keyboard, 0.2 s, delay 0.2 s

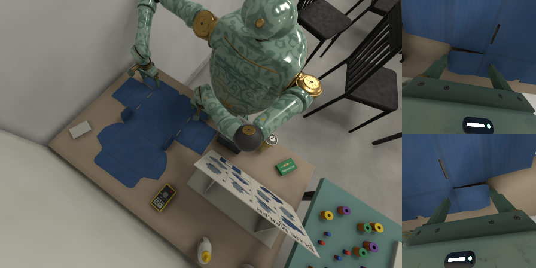R -228 868 640, 2 100 -2, -83 3 55, 91. L 59 866 450, 1 100 9, -83 -4 55, 92. Base. Camera 897, 6 93 35, 100 -7 0

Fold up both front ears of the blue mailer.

R> d4 r11 s2 x6 L> a3 r11 w3 x7
